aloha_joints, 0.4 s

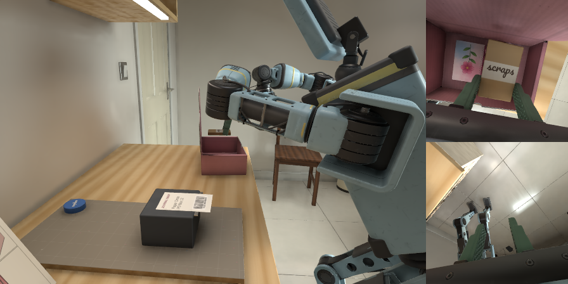R joints 135 52 -91 98 111 -108 49, 474 -298 991, -25 1 -97, -1 -100 -1, 41. L joints 129 4 -85 79 84 -102 106, 545 -17 976, 19 13 -97, 53 -85 -1, 54. Torso joints 355. Base. Camera 43 860 1228, 52 -81 -29, -84 -54 1
[2.253, 0.066, -1.483, 1.380, 1.474, -1.775, 1.844, 0.49, 2.353, 0.915, -1.591, 1.709, 1.937, -1.885, 0.859, 0.37, 0.355, 0.000, 0.000, 0.000]

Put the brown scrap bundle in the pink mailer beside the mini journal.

[2.260, -0.005, -1.506, 1.259, 1.475, -1.754, 1.855, 0.47, 2.350, 0.916, -1.593, 1.708, 1.935, -1.882, 0.857, 0.37, 0.356, 0.000, 0.000, 0.000]
